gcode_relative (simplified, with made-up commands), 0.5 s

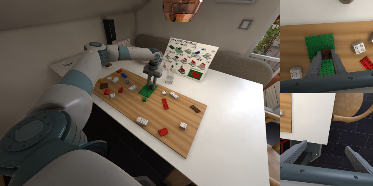R 419 -311 331, 0 0 -100, 0 -100 0, 128. L 679 381 38, 0 0 -100, 10 -99 0, 31. Base. Head 38 43. Camera 119 51 576, 57 45 -69, 62 -78 0

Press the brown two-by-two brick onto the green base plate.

T1 G91 G1 X-0.4 Y-0.4 Z0.1
T2 G91 G1 X-0.4 Y0.1 Z-0.6 A0.0 B0.2 C0.0 S20.7
